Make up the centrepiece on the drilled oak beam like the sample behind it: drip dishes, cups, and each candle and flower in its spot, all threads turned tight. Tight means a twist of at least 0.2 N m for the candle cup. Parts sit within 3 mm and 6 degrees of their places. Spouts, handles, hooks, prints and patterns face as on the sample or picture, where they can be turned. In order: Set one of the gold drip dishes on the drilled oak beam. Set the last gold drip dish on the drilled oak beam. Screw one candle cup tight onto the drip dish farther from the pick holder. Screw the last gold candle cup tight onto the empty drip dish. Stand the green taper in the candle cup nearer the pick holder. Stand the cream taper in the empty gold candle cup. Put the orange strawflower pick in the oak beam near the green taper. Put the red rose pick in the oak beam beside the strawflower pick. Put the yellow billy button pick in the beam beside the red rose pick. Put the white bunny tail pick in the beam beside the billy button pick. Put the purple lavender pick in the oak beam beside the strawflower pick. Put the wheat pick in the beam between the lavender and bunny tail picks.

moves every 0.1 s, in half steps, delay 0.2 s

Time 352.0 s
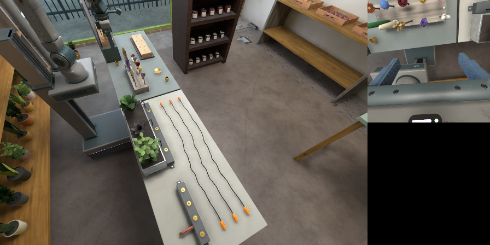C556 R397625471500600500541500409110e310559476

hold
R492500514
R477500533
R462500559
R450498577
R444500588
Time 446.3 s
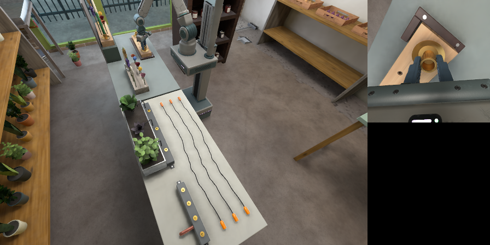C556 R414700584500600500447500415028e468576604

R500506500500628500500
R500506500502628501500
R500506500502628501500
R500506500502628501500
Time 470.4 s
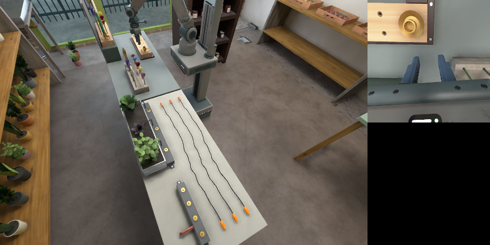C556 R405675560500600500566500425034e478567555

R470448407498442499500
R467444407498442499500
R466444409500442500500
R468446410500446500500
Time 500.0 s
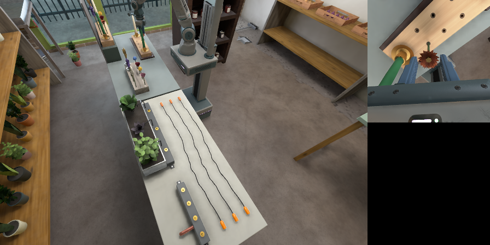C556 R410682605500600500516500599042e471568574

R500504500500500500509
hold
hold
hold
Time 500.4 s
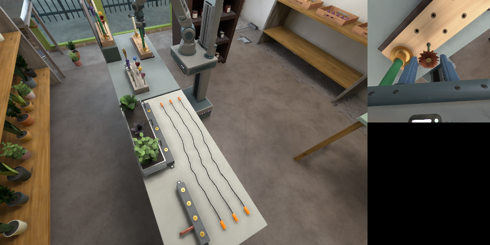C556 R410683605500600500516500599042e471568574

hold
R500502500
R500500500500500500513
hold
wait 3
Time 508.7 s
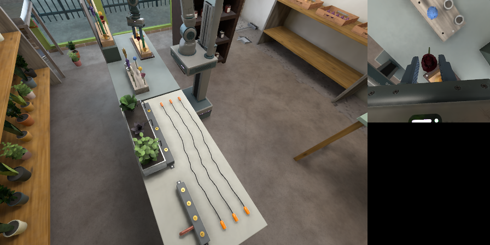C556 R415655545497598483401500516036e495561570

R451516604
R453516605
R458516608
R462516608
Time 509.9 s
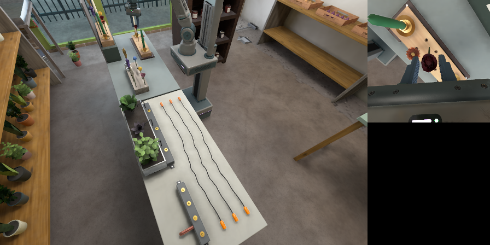C556 R400665610497598483401500516036e472569583

R513504517
hold
hold
hold
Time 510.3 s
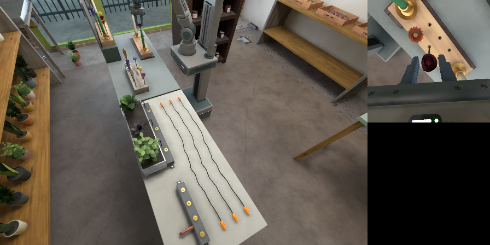C556 R404667618498599483401500516036e472569585

hold
hold
R501512498
R499522497
R498528499
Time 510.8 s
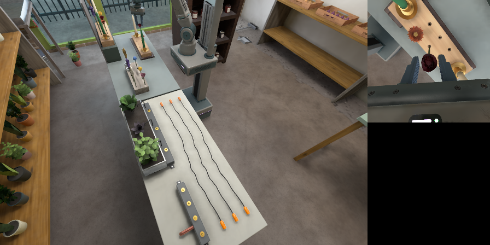C556 R404667618498599483401500516036e472569585

R500528500
R500528500
R500528500
R500530500
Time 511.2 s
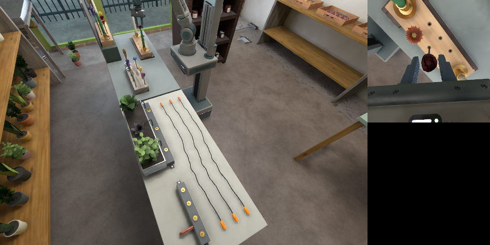C556 R404672617498599483401501516036e469570586

R503532499
R503530499
R500528500
R500518500
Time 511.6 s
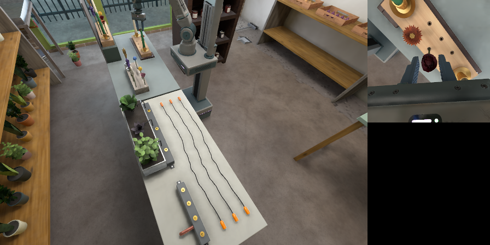C556 R404679617498599483401501516036e466572587

hold
hold
hold
R500500500500500500521
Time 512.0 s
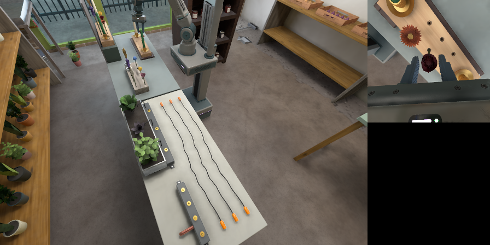C556 R404681617497599483401500516036e465572587

hold
hold
hold
hold
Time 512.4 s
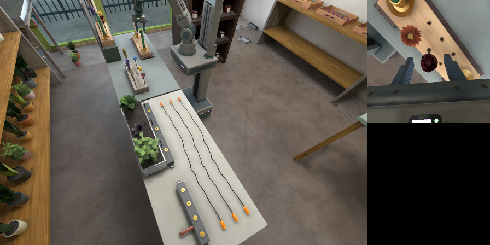C556 R404681617497599483401500516057e466572587

hold
hold
R500474500
R502448497
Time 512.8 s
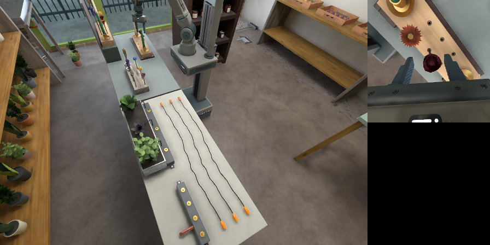C556 R404681617497599483401500516057e466572587

R509428477
R517424457500500500497
R522426434
R527430421500500500497
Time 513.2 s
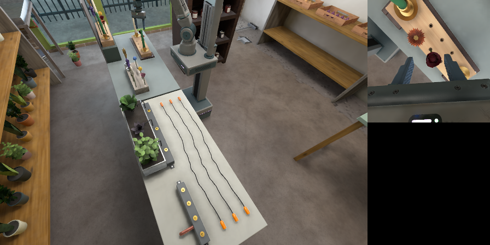C556 R406667612497599483401500516054e474568584

R529438407
R527448399498500499497
R523464392
R520478390498500499497
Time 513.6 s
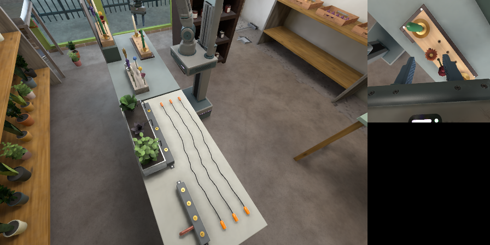C556 R411656595497599483401500516048e489562577

R518492387
R516502386500500500497
R513514386
R510520387
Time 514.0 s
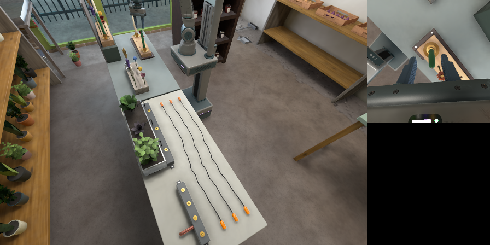C556 R415653572497599483401500517042e497561574

R512526388
R511528390
R511530390
R511532390
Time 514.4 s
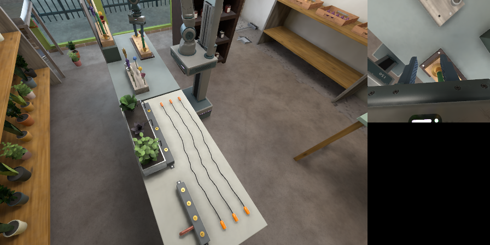C556 R417658549497599483401500517042e496561571

R514530389
R517528388
R519524388
R521522389
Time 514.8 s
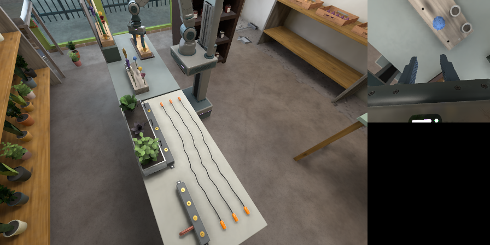C556 R420664526498599483401500517042e491562565

R519520388
R517520388499500502500
R511518394
R507518404
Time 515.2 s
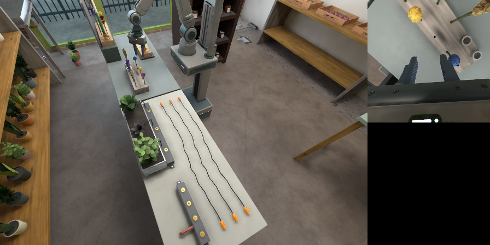C556 R423669502497599483401500517042e485565557

R502514428
R498510454
R498504480
hold
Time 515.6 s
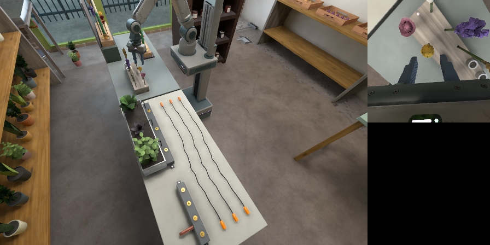C556 R424672487497599483401500517042e479568549

R500500500
hold
R500502500500500500497
R500514500500500500496
R500526500
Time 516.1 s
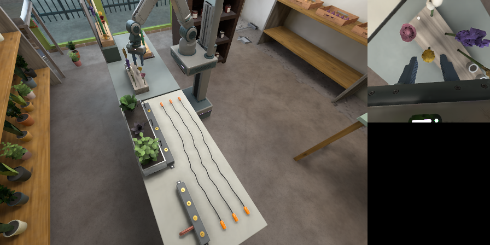C556 R424672486497598483401500517039e479569549

R498532499
R500530500
R500526500
R502520501
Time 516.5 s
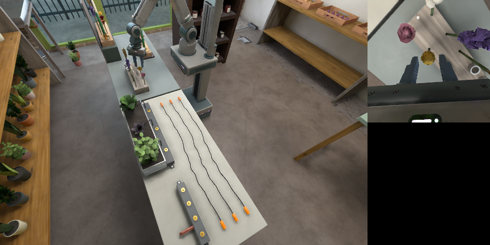C556 R424677486497599483401500517038e477570547

R500512500
hold
hold
R500500500500500500497
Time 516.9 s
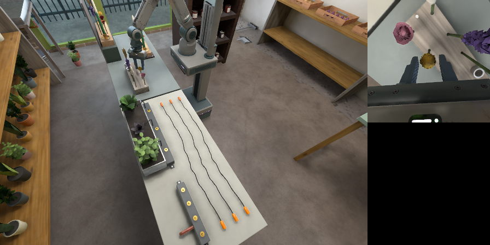C556 R424681486497598483401500517038e475571546

R500500500500500500496
hold
R500498500500500500497
hold
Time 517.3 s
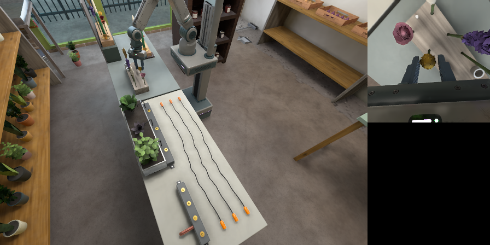C556 R424681486497598483401500517034e475571546

R500500500500500500497
hold
hold
hold
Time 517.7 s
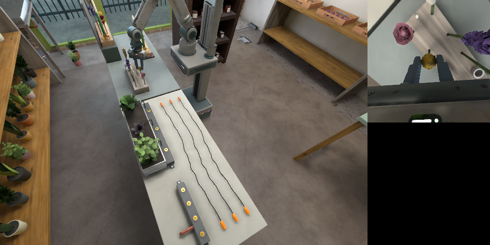C556 R424681486497598483401500517029e475571546

hold
R500476500
R500450500
R500430500
R500432504
R497448520
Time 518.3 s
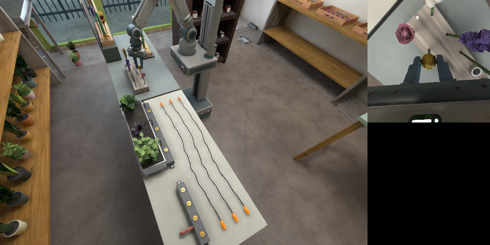C556 R424672486497599483401500517029e479569549

R496468542
R490480574
R488488600
R484490614
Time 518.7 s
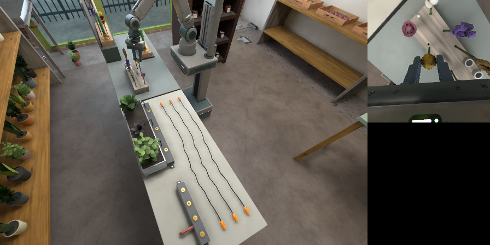C556 R423665491497598483401500517029e484566555

R480492617
R475492614
R471492613
R467492611
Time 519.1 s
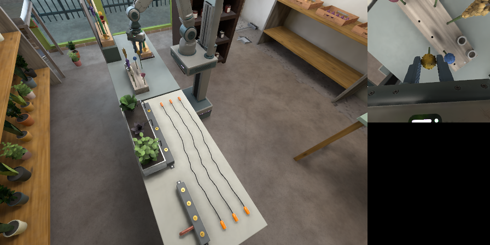C556 R420663514497598483401500517029e489563563

R463494611501500498500
R461496610
R458496608
R458498608
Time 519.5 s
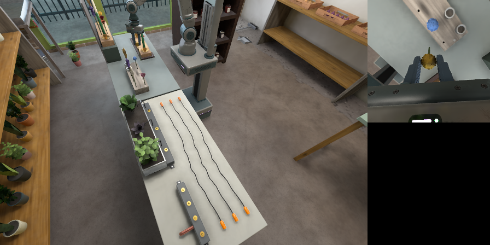C556 R413661537497598483401500516029e489562568

R457500609
R457502609
R459504609
R461506610
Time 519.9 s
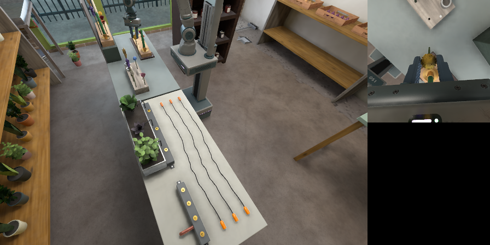C556 R405661560497598483401500516029e484564572

R461506610
R463508611e453518520
R466510610
R472510612
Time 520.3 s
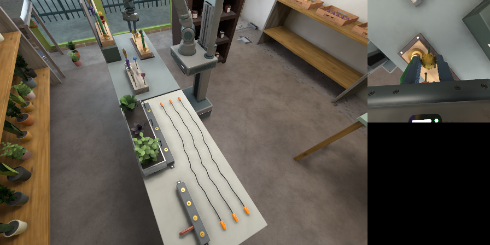C556 R397662583497598483401500516029e475567577

R477510615
R486510615
R495508612
R513504606
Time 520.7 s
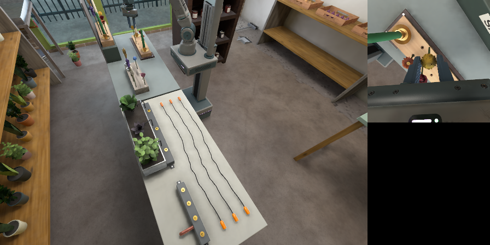C556 R392664606497598483401500516029e466572584

R528502592
R533500565
R528498536
R517498515
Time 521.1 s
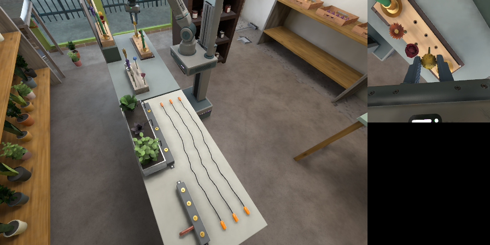C556 R395665627497598483401500517029e465574592

hold
hold
hold
hold
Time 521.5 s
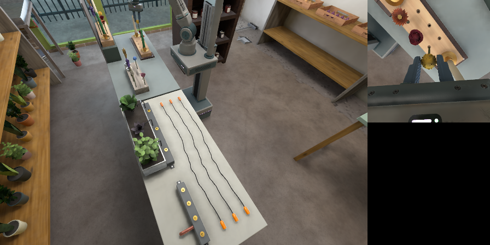C556 R398665630497599483401500516029e466573592

R500510500
R502520501
R502528501
R503528499
R501528498
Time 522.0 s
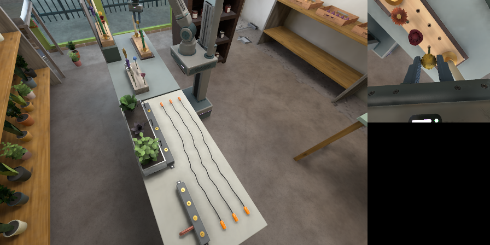C556 R398667630497599483401500516029e465574593

R500528500
R499530502
R500530500500500500496
R502530501500500500509
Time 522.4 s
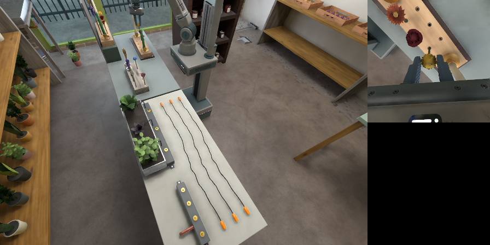C556 R398673630497599483401500517029e463575594

R502528501
R500518500
hold
hold
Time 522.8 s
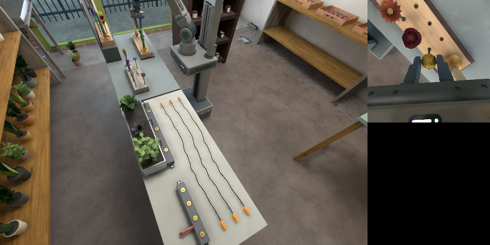C556 R398679630497598483401500517029e461577595

hold
hold
R500502500
R500500500500500500514
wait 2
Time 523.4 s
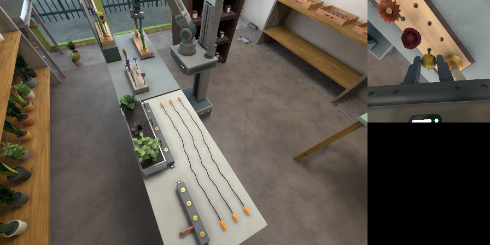C556 R398679630497599483401500517043e461577595

R500498500
hold
hold
hold
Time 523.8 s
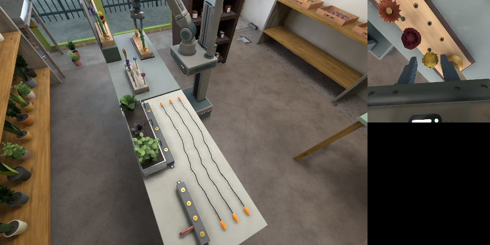C556 R398679630497599483401500517043e461577595

R500476500
R499452497
R502442485
R505448465
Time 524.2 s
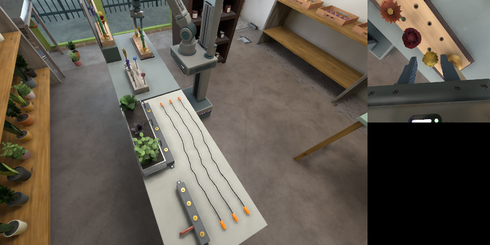C556 R398673630497599483401500517043e463575594

R508450437503500499500
R514450412503500499497
R516450397503500499500
R515454394503500499500
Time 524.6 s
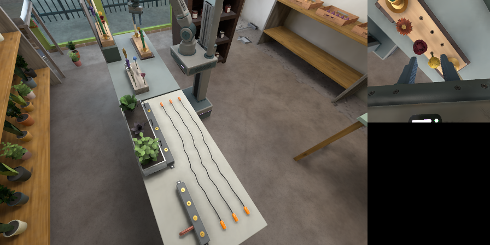C556 R400664618497599485401500517040e471570587

R516460393503500499500
R517462391503500499500
R518464389
R516468390503500499500
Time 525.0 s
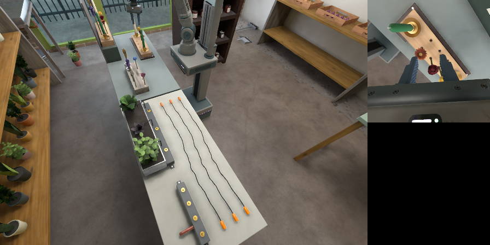C556 R403655596497599487401499517040e482564578

R518474389
R519476388504500498500
R519480388
R518486387503500499500
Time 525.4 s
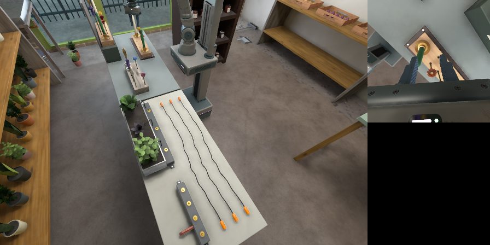C556 R407649573498599489401500517040e490562573

R520492386
R523496385503498499500
R523498385503498499500
R520502386503500499500
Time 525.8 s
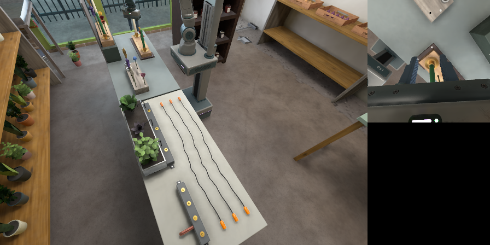C556 R411647550498600492401500517040e494561570

R520506386503500499500
R520508386503500499500
R520508386
R519504385502500501500
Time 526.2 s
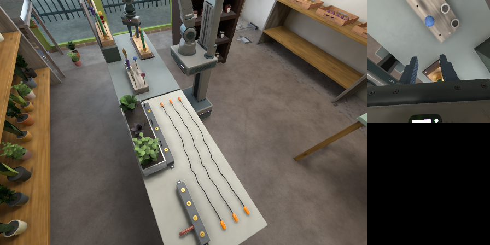C556 R415648526499600494401500516040e491562565

R519502385503500499500
R516500386503500499500
R513500383503500499500
R510500384
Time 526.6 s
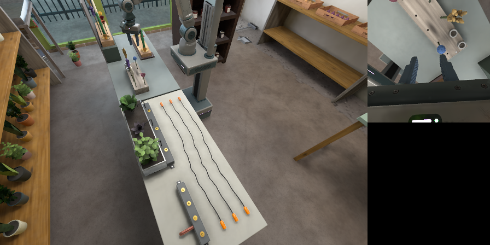C556 R419649500499600497401500517040e485565557

R505504384503500499500
R499510387
R493520393503500499500
R489528407
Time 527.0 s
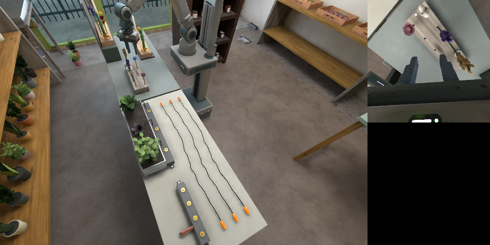C556 R419650476500600499401500517040e476571544

R487528433502500501500
R486522461
R492512483
hold
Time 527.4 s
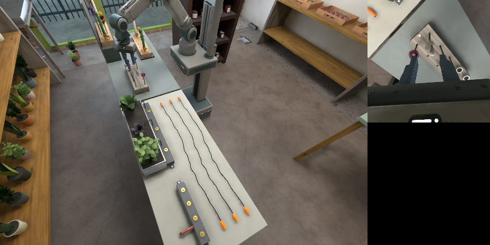C556 R417655464500600500401500517040e469580533

hold
hold
R500514500500500500497
R500528500500500500496
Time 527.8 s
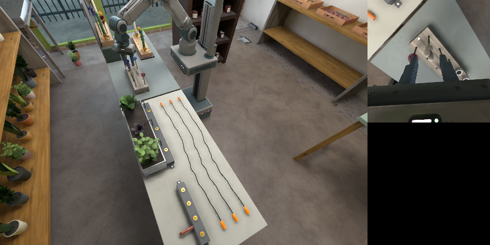C556 R416655463500600500401500517040e469580532

R500536500
R499534502
R499528502
R499522502
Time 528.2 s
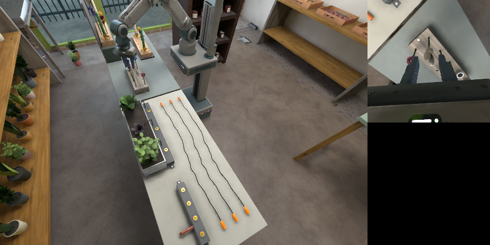C556 R416662463500600500401500517036e468581531

R500512500
hold
hold
R500500500500500500497
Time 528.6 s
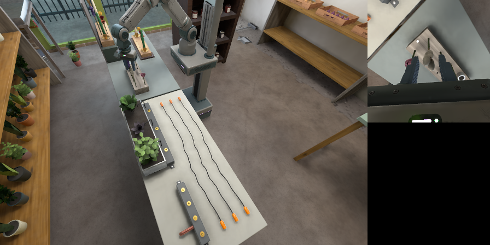C556 R416665463500600500401500517036e467582531

R500500500500500500496
hold
R500498500500500500497
hold
R500500500500500500497
